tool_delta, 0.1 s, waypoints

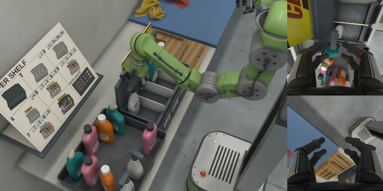R 560 1099 1459, 0 100 0, 33 0 -95, 50, tips 18 -33 146, 18 33 147, -18 33 147, -18 -33 146. L -43 1057 883, -16 98 8, 92 18 -36, 35, tips 19 26 146, 18 -25 147, -18 -26 146, -18 25 147. Base. Camera 1311, 0 79 61, 100 0 0

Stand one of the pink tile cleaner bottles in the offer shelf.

R499500500500500500501t500500500i500500500m500500500r500500500 L476495483497497483519t500511500i500489499m500489500r500512500 B499500500
